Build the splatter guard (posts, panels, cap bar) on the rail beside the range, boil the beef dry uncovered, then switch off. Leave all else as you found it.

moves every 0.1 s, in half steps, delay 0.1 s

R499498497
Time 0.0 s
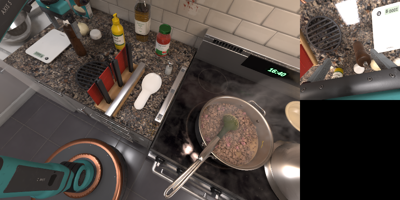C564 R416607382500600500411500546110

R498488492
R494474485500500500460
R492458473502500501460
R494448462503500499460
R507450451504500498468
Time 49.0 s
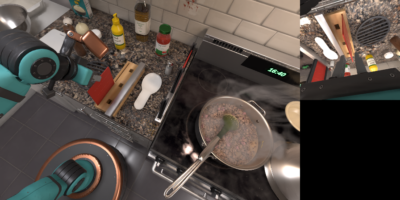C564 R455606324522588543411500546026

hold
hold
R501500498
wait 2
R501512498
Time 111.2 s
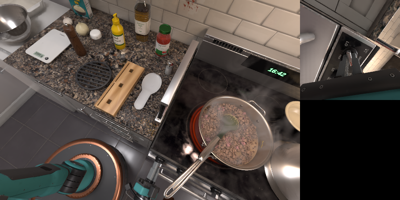C564 R518667251546500589441425530011

hold
hold
hold
hold
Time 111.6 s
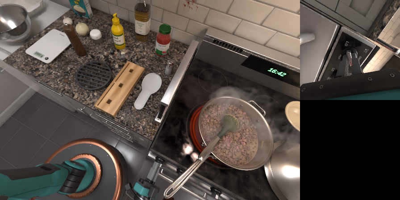C564 R518667251546500589441425530011

hold
hold
hold
hold
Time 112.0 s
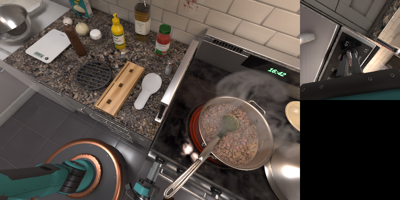C564 R518667251546500589441425530011

hold
hold
hold
hold
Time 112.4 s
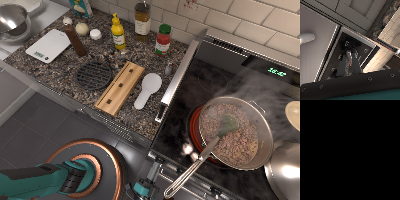C564 R518667251546500589441425530011

hold
hold
hold
hold
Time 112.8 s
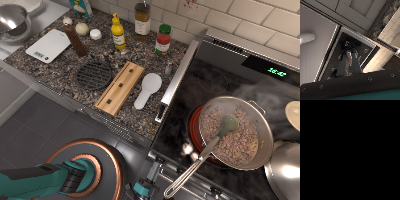C564 R518667251546500589441425530011

hold
hold
hold
hold
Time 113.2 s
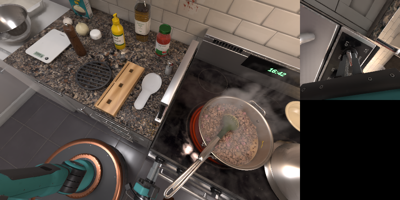C564 R518667251546500589441425530011

hold
hold
hold
hold
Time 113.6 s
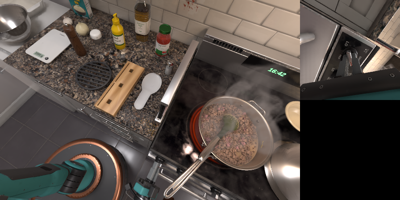C564 R518667251546500589441425530011

hold
hold
hold
hold
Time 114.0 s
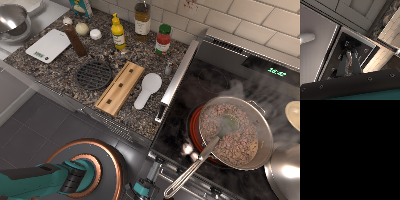C564 R518667251546500589441425530011

hold
hold
hold
hold
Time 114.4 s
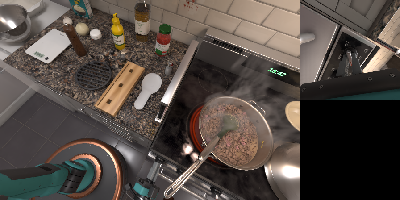C564 R518667251546500589441425530011

hold
hold
hold
hold
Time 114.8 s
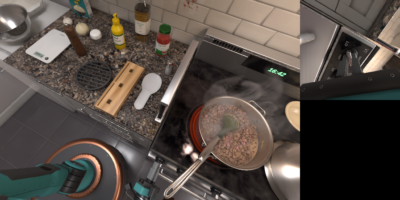C564 R518667251546500589441425530011

hold
hold
hold
hold
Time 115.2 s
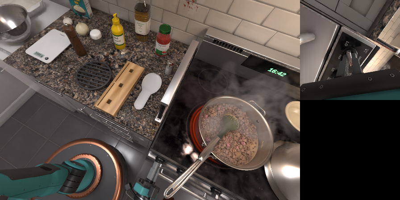C564 R518667251546500589441425530011

hold
hold
hold
hold
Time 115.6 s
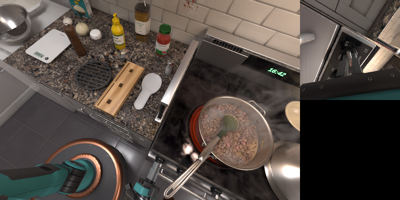C564 R518667251546500589441425530011

hold
hold
hold
hold
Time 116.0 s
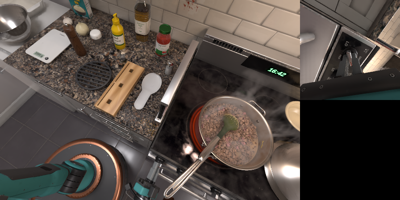C564 R518667251546500589441425530011

hold
hold
hold
hold
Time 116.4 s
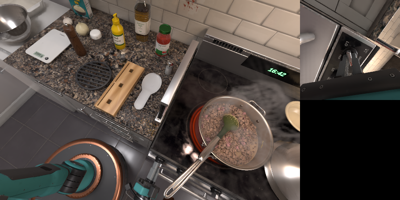C564 R518667251546500589441425530011

hold
hold
hold
hold
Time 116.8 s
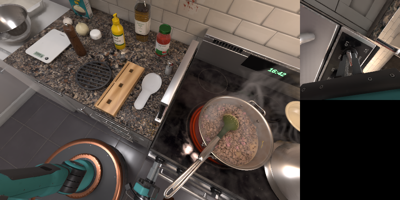C564 R518667251546500589441425530011

hold
hold
hold
hold
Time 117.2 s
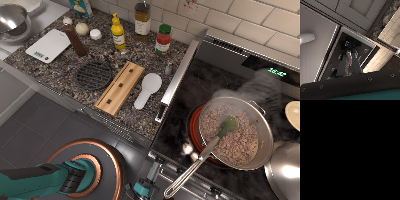C564 R518667251546500589441425530011

hold
hold
hold
hold
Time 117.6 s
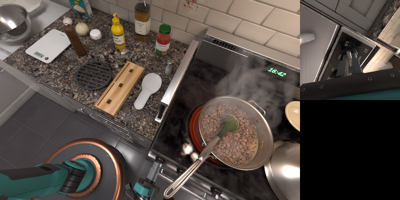C564 R518667251546500589441425530011

hold
hold
hold
hold
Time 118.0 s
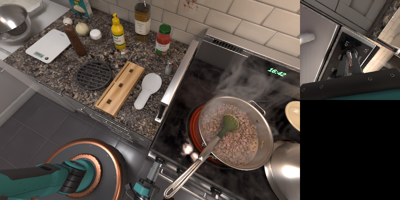C564 R518667251546500589441425530011

hold
hold
hold
hold
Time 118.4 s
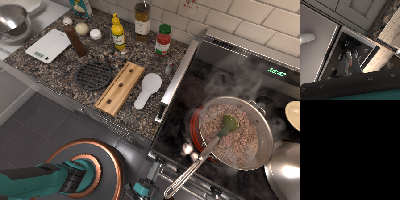C564 R518667251546500589441425530011

hold
hold
hold
hold
